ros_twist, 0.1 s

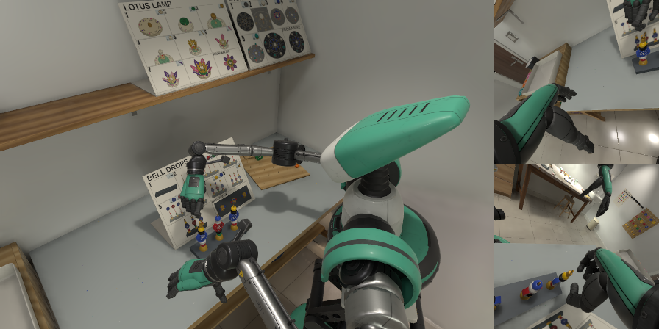R 567 4 173, -2 10 -99, -29 95 11, 13, tips 18 27 106, 17 67 107, 6 44 74, -10 40 66, -22 39 59. L 415 299 231, -1 0 -100, -100 0 1, 96, tips 15 12 123, 21 -106 124, 4 -106 125, -13 -107 122, -28 -104 102. Base. Camera 180 654 883, 26 -78 -56, -95 -31 0

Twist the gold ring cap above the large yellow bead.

right_twist: {linear: {x: 0.000, y: 0.000, z: 0.000}, angular: {x: 0.00, y: 0.00, z: -0.35}}
right_gripper: {position: 0.014}
right_thumb: {thumb_x: 0.000, thumb_y: 0.000, thumb_z: 0.000}
right_index: {index_x: 0.000, index_y: 0.000, index_z: 0.000}
right_middle: {middle_x: 0.000, middle_y: 0.000, middle_z: 0.000}
right_ring: {ring_x: 0.000, ring_y: 0.000, ring_z: 0.000}
right_little: {little_x: 0.000, little_y: 0.000, little_z: 0.000}
left_twist: {linear: {x: 0.000, y: 0.000, z: 0.000}, angular: {x: 0.00, y: 0.00, z: 0.00}}
left_gripper: {position: 0.096}
left_thumb: {thumb_x: 0.000, thumb_y: 0.000, thumb_z: 0.000}
left_index: {index_x: 0.000, index_y: 0.000, index_z: 0.000}
left_middle: {middle_x: 0.000, middle_y: 0.000, middle_z: 0.000}
left_ring: {ring_x: 0.000, ring_y: 0.000, ring_z: 0.000}
left_little: {little_x: 0.000, little_y: 0.000, little_z: 0.000}
cmd_vel: {linear: {x: 0.000, y: 0.000}, angular: {z: 0.00}}
